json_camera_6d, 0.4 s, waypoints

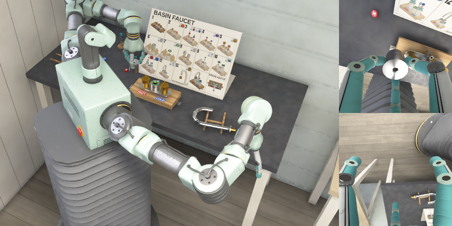R 261 159 1407, -4 71 70, -52 -61 59, 142, tips 0 -82 147, 71 41 147, -71 41 147. L -172 -246 1951, -3 71 70, 92 -25 29, 44, tips 0 29 146, 26 -15 146, -26 -15 146. Base. Camera 2205, 3 -71 -71
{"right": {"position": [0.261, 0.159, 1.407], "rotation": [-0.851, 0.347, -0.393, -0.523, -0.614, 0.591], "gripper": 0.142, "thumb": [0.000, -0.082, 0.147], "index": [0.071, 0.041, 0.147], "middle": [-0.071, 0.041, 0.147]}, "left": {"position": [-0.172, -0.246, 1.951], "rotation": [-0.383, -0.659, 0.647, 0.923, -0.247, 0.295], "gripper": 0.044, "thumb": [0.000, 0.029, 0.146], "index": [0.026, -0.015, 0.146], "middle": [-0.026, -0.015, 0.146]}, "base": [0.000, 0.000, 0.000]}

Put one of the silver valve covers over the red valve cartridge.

{"right": {"position": [0.261, 0.160, 1.407], "rotation": [-0.852, 0.349, -0.392, -0.523, -0.615, 0.590], "gripper": 0.142, "thumb": [0.000, -0.082, 0.147], "index": [0.071, 0.041, 0.147], "middle": [-0.071, 0.041, 0.147]}, "left": {"position": [-0.113, -0.234, 1.904], "rotation": [-0.549, -0.599, 0.584, 0.836, -0.367, 0.409], "gripper": 0.029, "thumb": [0.000, 0.014, 0.140], "index": [0.007, -0.004, 0.137], "middle": [-0.006, -0.004, 0.137]}, "base": [0.000, 0.000, -0.001]}
